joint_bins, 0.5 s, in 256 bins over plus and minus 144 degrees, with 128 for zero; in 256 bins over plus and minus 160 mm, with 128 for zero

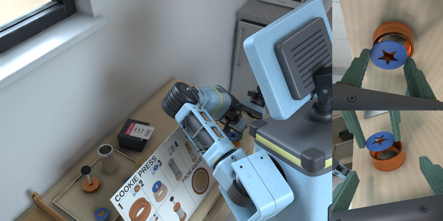R joints 70 29 -61 69 -57 79 -92, 481 -69 41, -36 84 -39, 92 40 0, 92. L joints 126 11 -127 102 -85 41 17, 446 -7 56, 9 -23 -97, 94 34 0, 52. Torso joints 459. Base. Camera -350 642 1130, 68 -28 -68, -43 -90 -5

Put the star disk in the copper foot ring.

128 128 128 128 128 128 128 214 126 128 128 126 128 128 127 99 128 128 128 128
